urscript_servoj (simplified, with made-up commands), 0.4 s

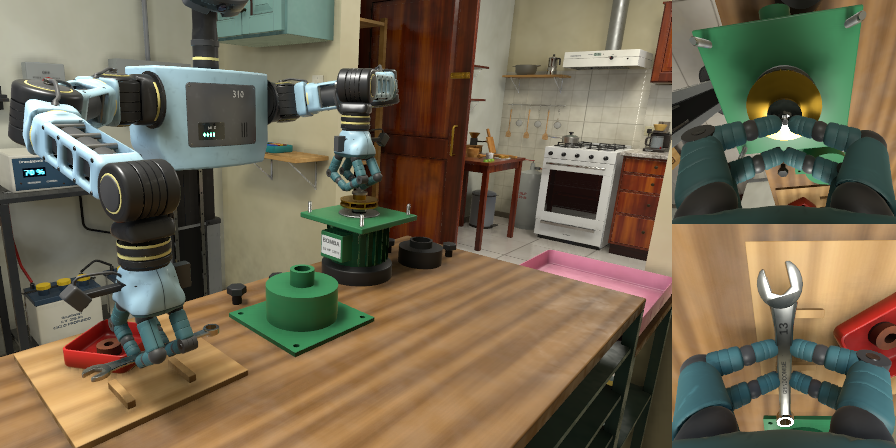R joints 85 51 -101 54 -84 76 7, 564 -444 928, 0 0 -100, -100 6 0, 8, tips 19 -12 108, 19 12 108, -19 12 108, -19 -11 108. L joints 101 29 -95 98 -81 89 57, 461 70 1061, 0 0 -100, 98 -20 0, 5, tips 18 11 108, 19 -10 108, -19 -7 108, -19 6 108. Torso joints 752. Base. Camera 1072 -701 1253, -63 74 -25, 76 65 3
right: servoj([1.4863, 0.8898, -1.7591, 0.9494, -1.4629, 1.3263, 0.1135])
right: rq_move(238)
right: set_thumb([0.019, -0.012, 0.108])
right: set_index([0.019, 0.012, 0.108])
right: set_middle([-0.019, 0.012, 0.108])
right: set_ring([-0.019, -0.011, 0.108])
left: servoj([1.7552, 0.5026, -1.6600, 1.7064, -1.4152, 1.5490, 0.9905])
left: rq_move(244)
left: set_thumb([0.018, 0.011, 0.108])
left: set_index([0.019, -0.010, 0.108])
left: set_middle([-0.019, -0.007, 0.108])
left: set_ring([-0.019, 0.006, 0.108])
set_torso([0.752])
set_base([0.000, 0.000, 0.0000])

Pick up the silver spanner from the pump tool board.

right: servoj([1.4857, 0.8896, -1.7590, 0.9484, -1.4627, 1.3259, 0.1127])
right: rq_move(255)
right: set_thumb([0.019, -0.002, 0.101])
right: set_index([0.019, -0.004, 0.094])
right: set_middle([-0.019, -0.004, 0.094])
right: set_ring([-0.019, 0.004, 0.095])
left: servoj([1.7250, 0.5771, -1.6234, 1.8034, -1.4440, 1.5685, -0.1627])
left: rq_move(253)
left: set_thumb([0.018, 0.010, 0.107])
left: set_index([0.019, -0.007, 0.106])
left: set_middle([-0.019, -0.005, 0.107])
left: set_ring([-0.019, 0.005, 0.106])
set_base([0.000, 0.000, -0.0003])
